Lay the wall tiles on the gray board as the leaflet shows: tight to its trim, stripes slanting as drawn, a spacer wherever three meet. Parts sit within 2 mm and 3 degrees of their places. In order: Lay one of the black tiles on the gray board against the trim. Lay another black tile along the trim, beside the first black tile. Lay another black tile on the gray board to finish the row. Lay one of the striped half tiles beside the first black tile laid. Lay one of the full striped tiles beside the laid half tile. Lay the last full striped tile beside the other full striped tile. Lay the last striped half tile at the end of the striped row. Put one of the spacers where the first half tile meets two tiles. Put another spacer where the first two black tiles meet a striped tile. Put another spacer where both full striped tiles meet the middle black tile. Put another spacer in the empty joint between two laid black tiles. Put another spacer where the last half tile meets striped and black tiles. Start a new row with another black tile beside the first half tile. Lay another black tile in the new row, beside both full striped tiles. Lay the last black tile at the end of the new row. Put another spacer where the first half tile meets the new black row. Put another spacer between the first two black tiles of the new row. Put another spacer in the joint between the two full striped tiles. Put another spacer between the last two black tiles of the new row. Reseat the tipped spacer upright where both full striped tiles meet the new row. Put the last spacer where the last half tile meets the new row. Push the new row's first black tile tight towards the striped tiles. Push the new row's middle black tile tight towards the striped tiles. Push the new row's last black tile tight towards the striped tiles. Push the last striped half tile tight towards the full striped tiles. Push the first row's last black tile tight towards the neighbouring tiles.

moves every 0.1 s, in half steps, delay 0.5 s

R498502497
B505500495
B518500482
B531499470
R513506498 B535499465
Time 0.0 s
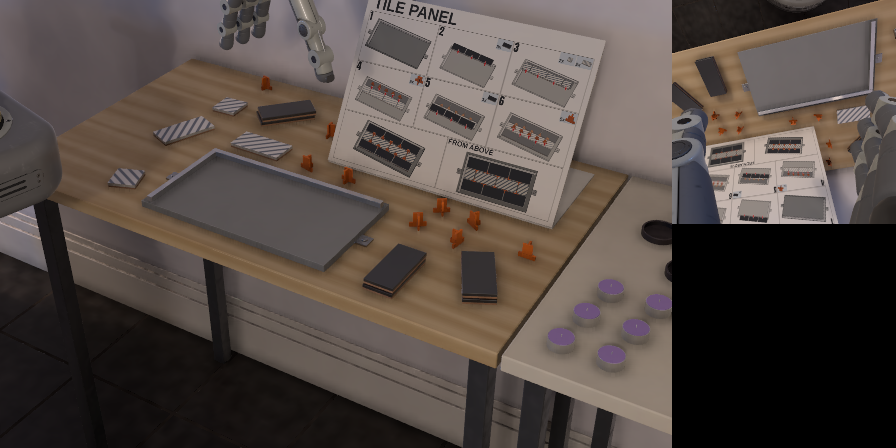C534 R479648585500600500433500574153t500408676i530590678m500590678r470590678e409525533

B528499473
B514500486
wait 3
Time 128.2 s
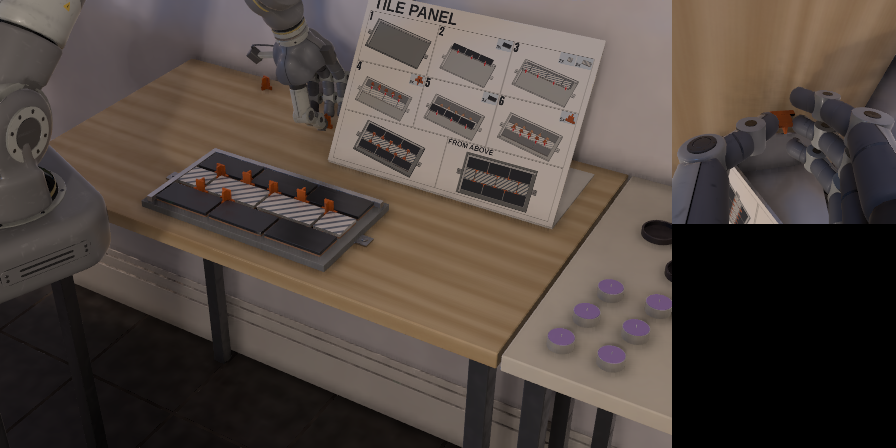C534 R491711657526595519536472589013t500483675i530514677m500519678r470514677e429581588

R471500408493446505500
R474500408495446503500i500499500r500499500
R477500406494446502500
R476502401494446502500e507488431
R472510399493442500500e508492435
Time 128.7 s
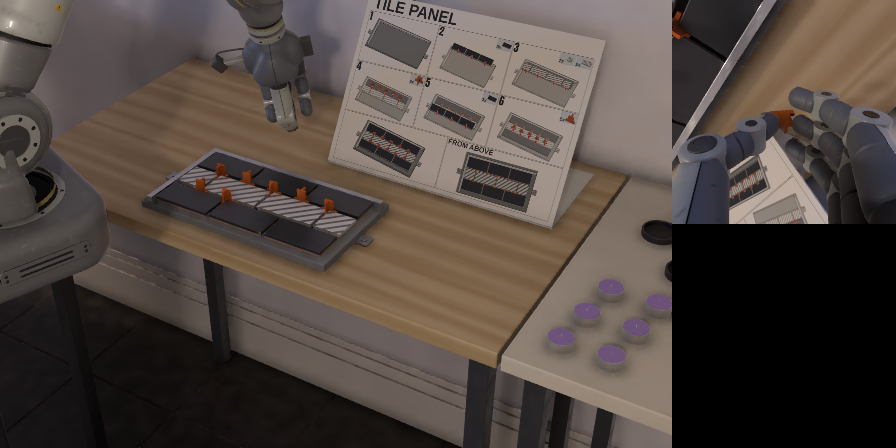C534 R477702635513596525486477596013t500483675i530513677m500519678r470513677e433564562

R473518404493442500500e513496442
R476530421494450502500
R479538446496462501500
R487532472497480500500
R495518489497494500500
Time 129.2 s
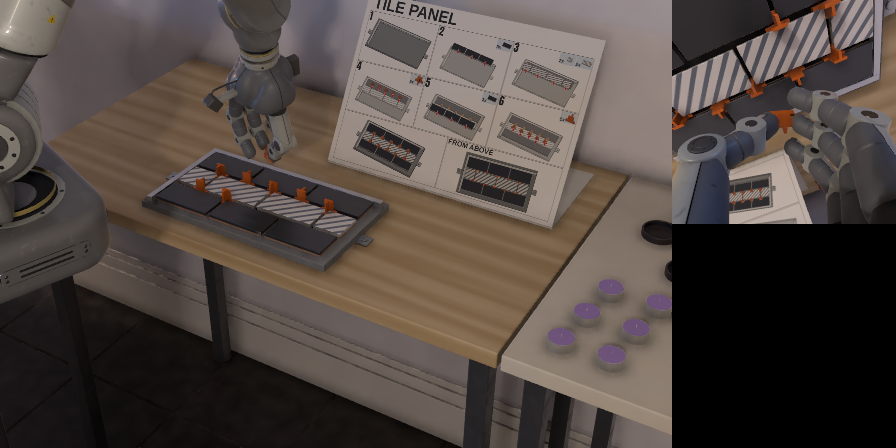C534 R470702609500597523440482578013t500483675i530512677m500518678r470512677e438559541

hold
hold
R502500499
hold
hold
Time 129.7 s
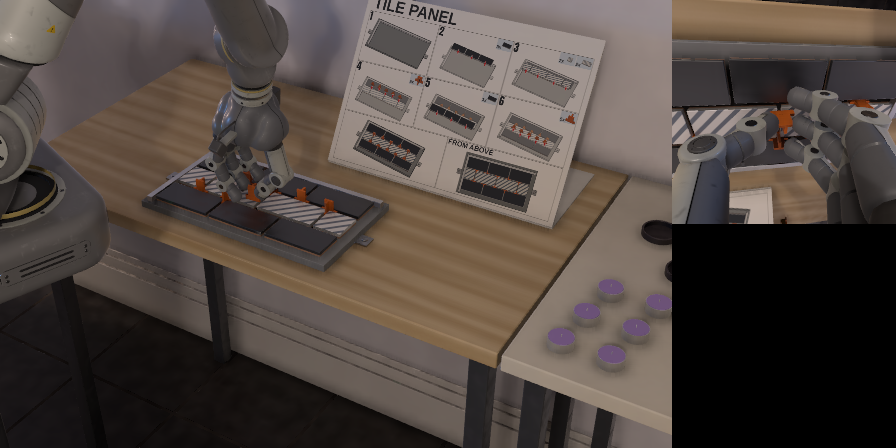C534 R464710593493598518416485553013t500483675i530512677m500518678r470512677e443560531

R499502498
R498504497502500499500
hold
R499502498
R499510498
R499518498
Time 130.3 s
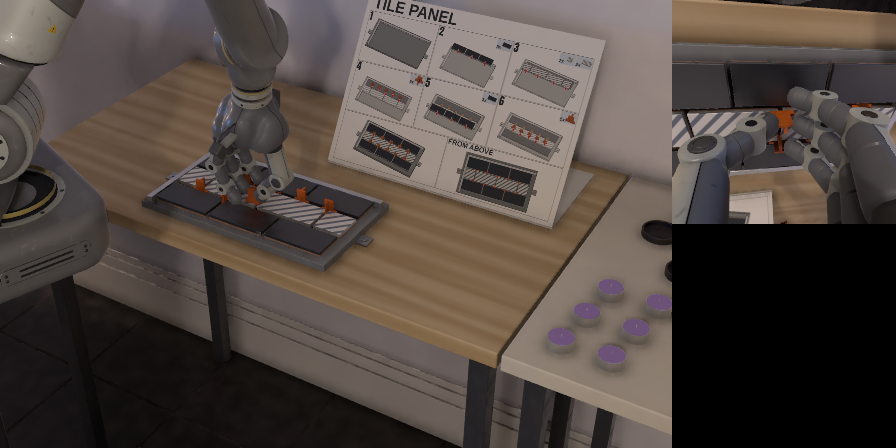C534 R464710593493598517416485553013t500483675i530512677m500518678r470512677e443560532

R500512500
R500504500
hold
hold
R498496501m500492498
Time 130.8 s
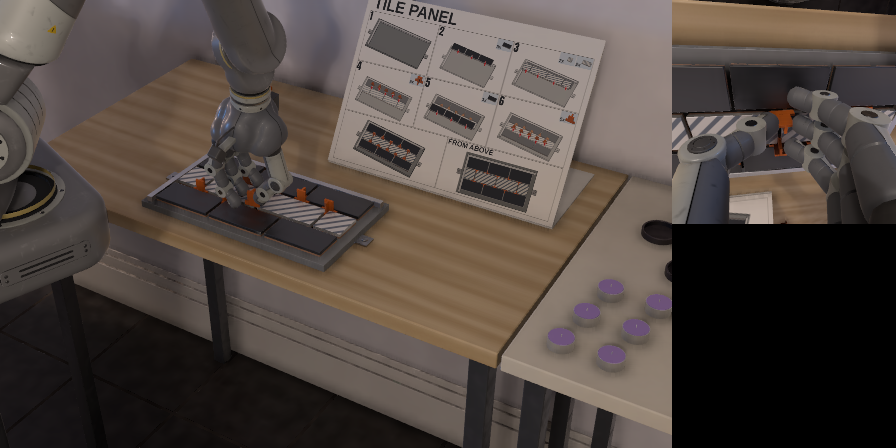C534 R464712592494598518416485553013t500483675i530512677m500518678r470512677e444561532

R498490501
R500486500
R502486499
R500490500
hold
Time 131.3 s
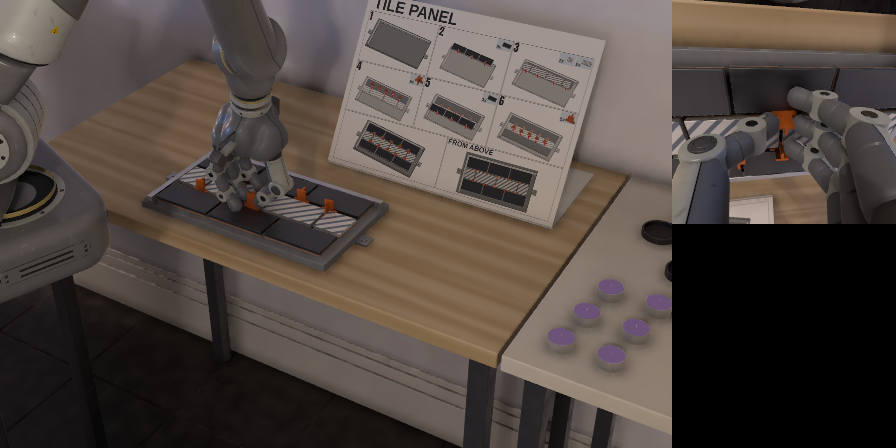C534 R464713592494598518416485553012t500484674i530512677m500518678r470512677e445561533

hold
hold
R499504498500502493500
R498504497501504487500
R496502498500504490500
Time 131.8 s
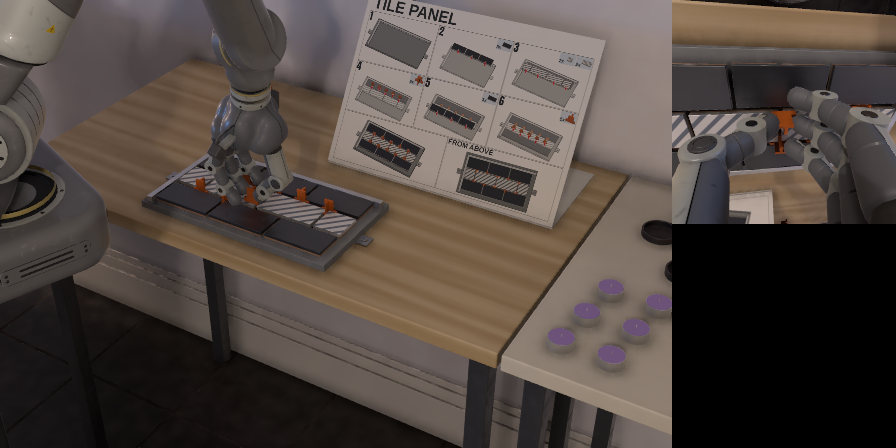C534 R464710592494598518416485553012t500484675i530512677m500518679r470512677e443560531

R499502498
R502510499t500504500m500491497
R500518500
hold
R500504500
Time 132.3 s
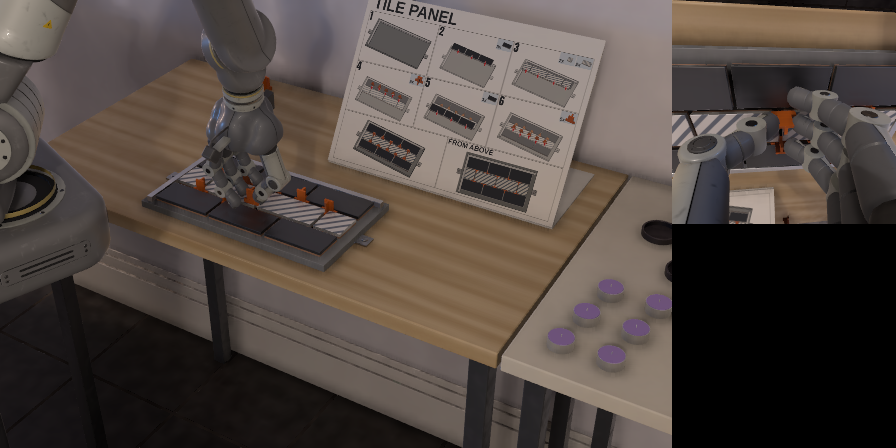C534 R464711592500598518417490554012t500483675i530512677m500518679r470512677e440559534

hold
hold
R499504498i500499500m500494498r500499500
Rt500501499i500499500m500498499r500499500
Rt500499500i500501500m500501500r500501500
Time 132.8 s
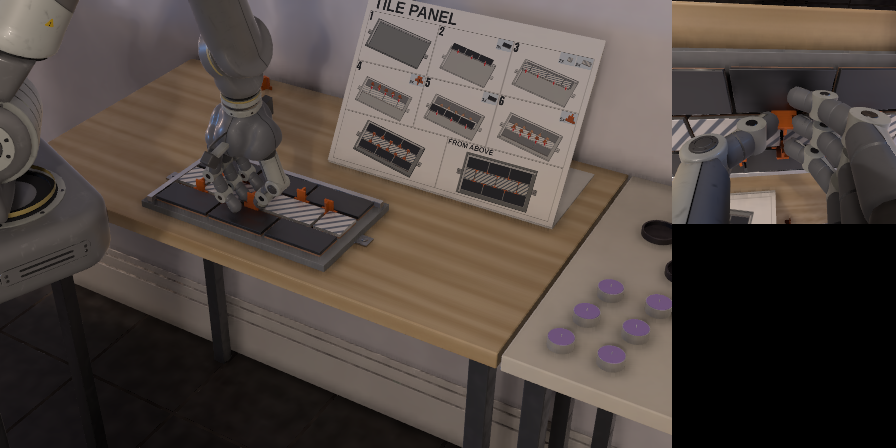C534 R464713592501598518417491555012t500483676i530512677m500517678r470512677e440559536

Rt500497500i500503500m500502500r500503500
R500502500t500496500i500505500m500503500r500505500
R500498500t500495500i500505500m500504500r500505500
R501490502t500491501i500509501m500506500r500509501
R503478505i500508501m500503500r500508501
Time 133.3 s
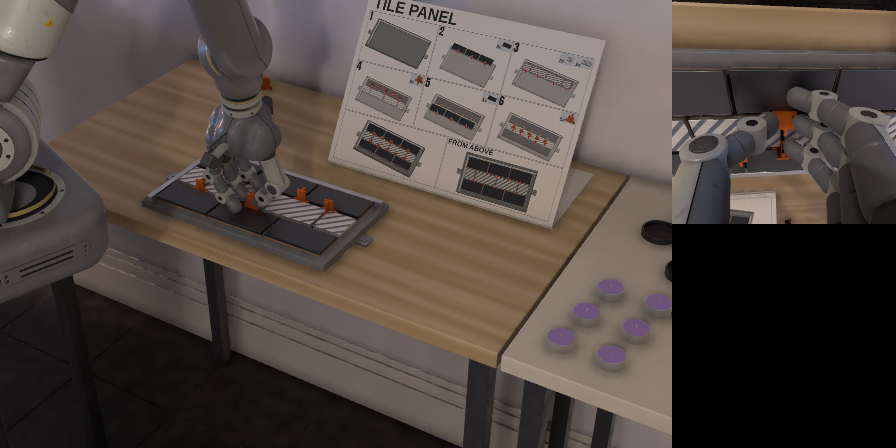C534 R464713592501598518417491555013t500483676i530511677m500518678r470511677e440559536

R515460524499500498500t500496500i500506501r500506501
R526444547
R533442577498500497500i500502500r500502500
R538450598495500493500
R531470613494500492500
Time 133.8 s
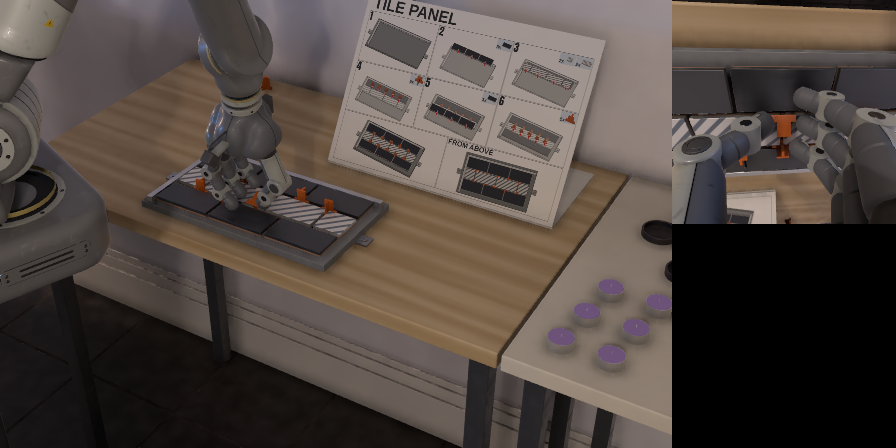C534 R464712592501598518417491555026t500476676i530519677m500524679r470519677e440559536

R522488617494502492500
R513498618494502492500
R507500620495500489500
R498500622495500489500
R494500622495502489500
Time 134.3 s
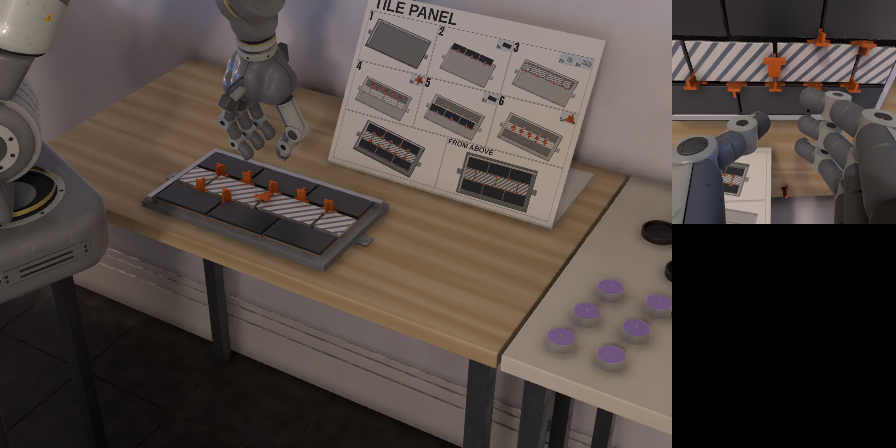C534 R472698611505599515416495555028t500473676i530524678m500525679r470524678e436557540

R491500622495502489500
R489500623495500489500
R492500623495500489500
R497500620496500488500
R515502604496500488500
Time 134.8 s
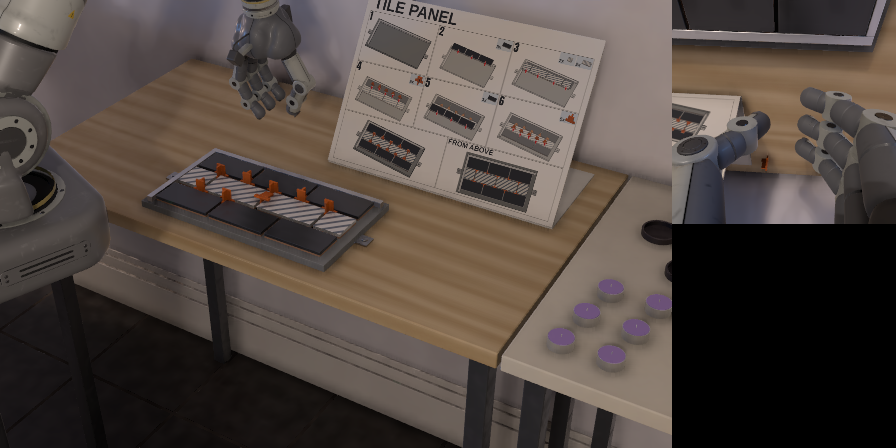C534 R474697645512599509417505556028t500473676i530524678m500525679r470524678e439567563

R535502588496500491500
R559506559496500491500
R590516517496502491500
R610528478497500492500
R615542455500500493500
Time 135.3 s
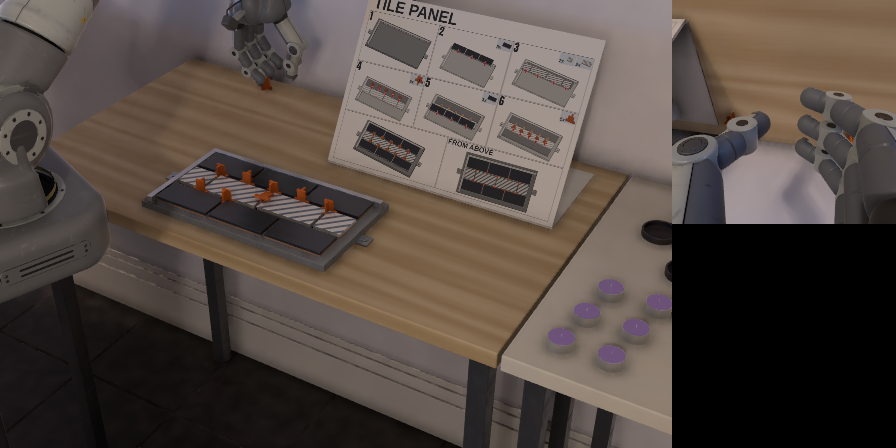C534 R472697678522598503419516556028t500473676i530524678m500525679r470524678e435584588

R597550450
R570550460
R546542472
R521526485
R505514494
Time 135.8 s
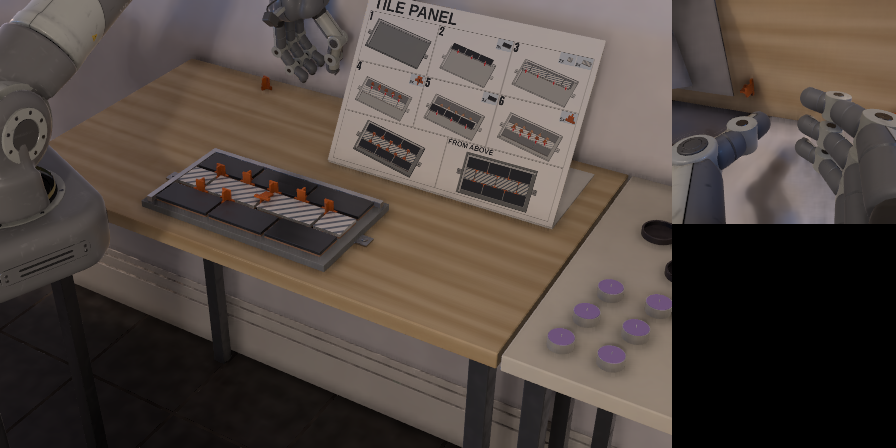C534 R494702685529596498421525555028t500473676i530524678m500525679r470524678e438604600

hold
hold
hold
hold
R499508498t500507500i500493500m500491499r500493500
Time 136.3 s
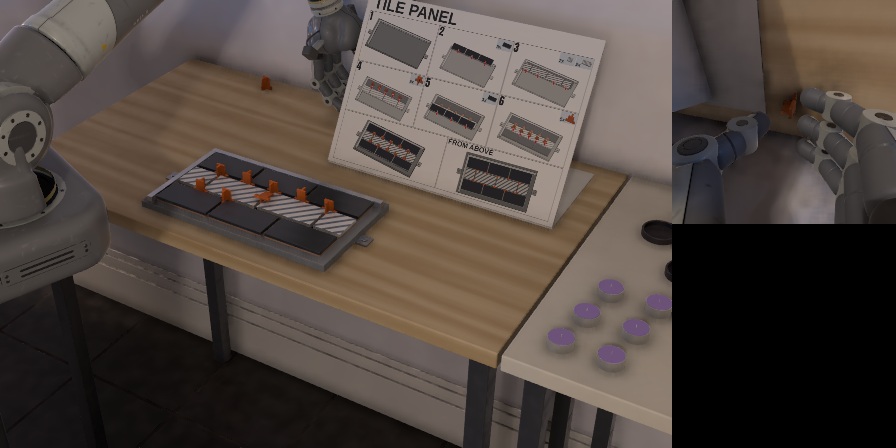C534 R508713677530595498421526556028t500473676i530524678m500525679r470524678e446610597

R499518496t500501500i500499500m500498499r500499500
R498522494t500504499i500498500m500497499r500498500
R498518494t500505500i500495500m500495500r500495500
Rt500504500i500495500m500496500r500495500
Rt500504500i500495500m500496500r500495500
R500502500t500504500i500496500m500496500r500495500
